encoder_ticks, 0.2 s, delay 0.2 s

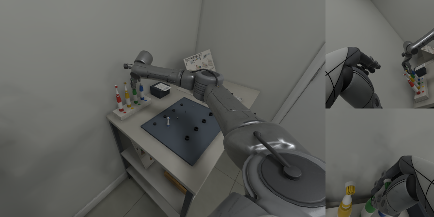R joints 73 50 -65 71 60 -58 63, 871 -292 161, 10 22 -97, 96 -29 3, 4, tips 17 41 134, 27 59 135, 7 62 135, -11 45 62. L joints 41 31 24 133 79 -93 3, 560 226 370, 42 -51 -75, -44 61 -66, 104, tips 9 10 133, 25 -112 135, 6 -113 135, -11 -113 131. Torso joints 686. Base. Head -32 37. Camera 128 -45 559, 67 -42 -60, -53 -85 0
2884,2618,1314,2855,2729,1389,2767,4,17,41,134,27,59,135,7,62,135,-11,45,62,2515,2396,2316,3565,2950,991,2083,104,9,10,133,25,-112,135,6,-113,135,-11,-113,131,686,0,0,2048,1683,2470

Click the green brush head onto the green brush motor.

2871,2608,1310,2843,2724,1401,2765,0,21,73,118,22,44,128,6,44,126,-11,47,60,2517,2396,2312,3560,2947,992,2081,104,9,10,133,25,-112,135,6,-113,135,-11,-113,131,686,0,0,2048,1684,2470
